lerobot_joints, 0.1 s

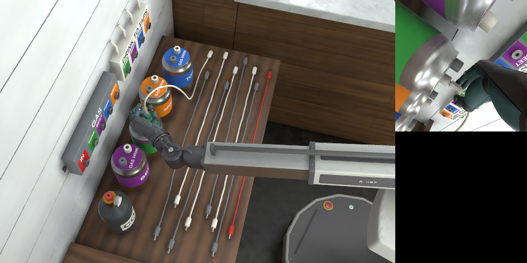R joints -23 79 281 -94 -44 14, 934 191 984, 53 -84 -11, 85 53 0, 22, tips 12 27 122, 24 64 123, 4 64 123, -8 28 65, -17 31 56. Torso joints 664. Base. Camera 383 732 2155, 26 -42 -87, -85 -53 0
{"j1.pos": -23.5, "j2.pos": 79.2, "j3.pos": 280.9, "j4.pos": -93.7, "j5.pos": -44.1, "j6.pos": 13.8, "grip.pos": 23, "thumb_x.pos": 11.6, "thumb_y.pos": 27.0, "thumb_z.pos": 121.5, "index_x.pos": 23.6, "index_y.pos": 63.9, "index_z.pos": 123.1, "middle_x.pos": 4.3, "middle_y.pos": 63.6, "middle_z.pos": 123.2, "ring_x.pos": -7.9, "ring_y.pos": 28.2, "ring_z.pos": 64.5, "little_x.pos": -16.9, "little_y.pos": 30.7, "little_z.pos": 56.2, "t1.pos": 663.9, "forward.pos": 0.0, "left.pos": 0.0, "turn_left.pos": 0.0}

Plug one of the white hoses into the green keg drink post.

{"j1.pos": -23.4, "j2.pos": 79.4, "j3.pos": 280.1, "j4.pos": -94.1, "j5.pos": -44.0, "j6.pos": 14.4, "grip.pos": 25, "thumb_x.pos": 13.6, "thumb_y.pos": 28.0, "thumb_z.pos": 121.5, "index_x.pos": 23.6, "index_y.pos": 65.3, "index_z.pos": 122.6, "middle_x.pos": 5.4, "middle_y.pos": 65.6, "middle_z.pos": 123.2, "ring_x.pos": -7.9, "ring_y.pos": 28.2, "ring_z.pos": 67.5, "little_x.pos": -16.9, "little_y.pos": 30.7, "little_z.pos": 64.2, "t1.pos": 663.9, "forward.pos": 0.1, "left.pos": 0.2, "turn_left.pos": 0.0}
